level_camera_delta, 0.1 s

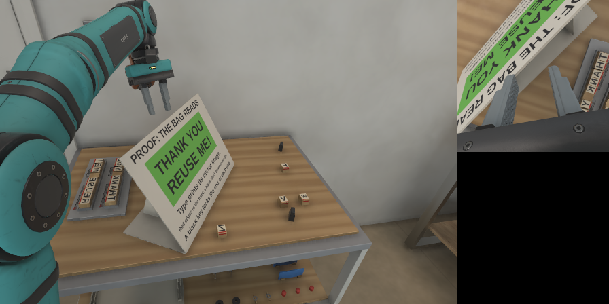R -174 324 685, 22 95 -24, -78 3 -62, 37. Camera 631, 3 56 83, 100 -5 0

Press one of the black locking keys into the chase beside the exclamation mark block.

R585507477505482504500
